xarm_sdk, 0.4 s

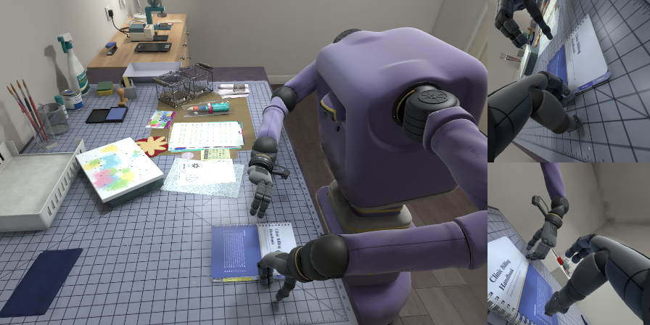R 513 323 89, 37 66 -65, -2 71 70, 77, tips 18 -15 103, 26 78 106, 7 78 106. L 491 486 20, 26 21 -94, -47 88 7, 28, tips 17 -17 106, 26 -61 106, 7 -61 106. Camera 600 853 646, -8 -79 -61, -100 9 2
right.set_servo_cartesian([513.2, 323.2, 88.9, 133.0, 16.2, 164.9])
right.set_gripper_position(794)
right.move_thumb(17.9, -14.8, 102.6)
right.move_index(26.3, 77.9, 106.3)
right.move_middle(7.2, 77.9, 106.3)
left.set_servo_cartesian([491.0, 486.3, 20.1, 175.9, 19.4, -153.4])
left.set_gripper_position(288)
left.move_thumb(16.8, -17.3, 105.8)
left.move_index(26.3, -60.9, 106.4)
left.move_middle(7.2, -60.9, 106.5)

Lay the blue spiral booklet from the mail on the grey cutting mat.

right.set_servo_cartesian([513.5, 314.2, 67.1, 137.2, 15.8, 166.0])
right.set_gripper_position(631)
right.move_thumb(17.0, 1.8, 105.6)
right.move_index(26.3, 78.7, 106.6)
right.move_middle(7.2, 78.2, 106.2)
left.set_servo_cartesian([494.5, 481.0, 18.8, 175.9, 19.4, -153.4])
left.set_gripper_position(271)
left.move_thumb(16.8, -19.3, 105.8)
left.move_index(26.3, -61.9, 106.4)
left.move_middle(7.2, -61.9, 106.4)
